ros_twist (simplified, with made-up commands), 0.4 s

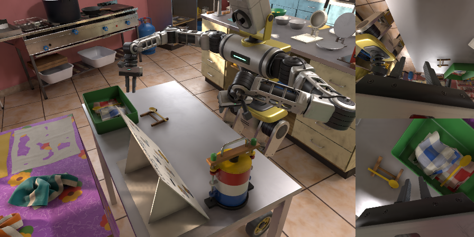R 494 -369 128, 24 24 -94, 73 -69 1, 22. L 304 156 211, -25 -53 -81, 90 -43 0, 48. Base. Camera 920 800 757, -43 -71 -56, -84 53 -4

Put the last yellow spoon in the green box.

right_twist: {linear: {x: -0.074, y: 0.092, z: -0.023}, angular: {x: 0.00, y: -0.01, z: 0.70}}
right_gripper: {position: 0.022}
left_twist: {linear: {x: 0.000, y: 0.000, z: 0.000}, angular: {x: 0.00, y: 0.00, z: 0.00}}
left_gripper: {position: 0.048}
cmd_vel: {linear: {x: 0.000, y: 0.000}, angular: {z: 0.000}}
